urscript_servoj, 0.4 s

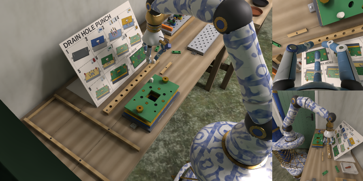R joints 8 32 -12 83 7 66 -63, 555 -141 99, -1 0 -100, 74 67 0, 27, tips 0 -21 146, 19 11 146, -19 11 146. Torso joints 439. Base. Camera 166 562 768, 37 -56 -75, -82 -57 2
servoj([0.1334, 0.5613, -0.2130, 1.4506, 0.1248, 1.1514, -1.1037])
rq_move(207)
set_thumb([0.000, -0.021, 0.146])
set_index([0.019, 0.011, 0.146])
set_middle([-0.019, 0.011, 0.146])
set_torso([0.439])
set_base([0.000, 0.000, 0.0000])

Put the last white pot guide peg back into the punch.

servoj([0.2308, 0.7198, -0.2442, 1.2985, 0.1744, 1.1439, -1.0417])
set_index([0.018, 0.010, 0.146])
set_middle([-0.018, 0.010, 0.146])
set_base([0.000, 0.000, -0.0001])
